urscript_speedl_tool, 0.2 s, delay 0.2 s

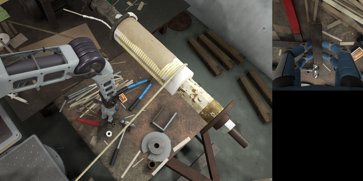R -93 1278 446, -4 100 -3, 30 4 95, 22, tips 19 -20 146, 18 17 145, -18 19 145, -18 -19 145. Camera 1321, 4 90 42, 100 -5 0

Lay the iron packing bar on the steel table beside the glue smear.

speedl(in_tool([0.002, -0.002, -0.043, 0.00, 0.00, 0.00]), a=5)
rq_move(241)
set_thumb([0.000, 0.000, 0.000])
set_index([0.000, 0.000, 0.000])
set_middle([0.000, 0.000, 0.000])
set_ring([0.000, 0.000, 0.000])
